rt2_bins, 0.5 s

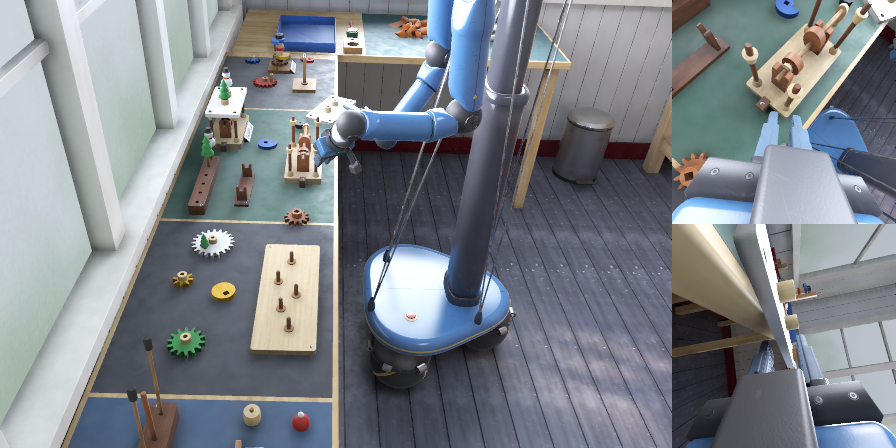R 327 -322 826, 58 -82 1, -1 0 100, 34. L 410 184 922, 32 -55 -78, -86 -51 1, 18. Base. Camera 398 1642 1774, -2 -80 -59, -100 0 3

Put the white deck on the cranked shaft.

0 101 135 115 153 135 107 164 135 175 163 172 128 238 138 128 128 128
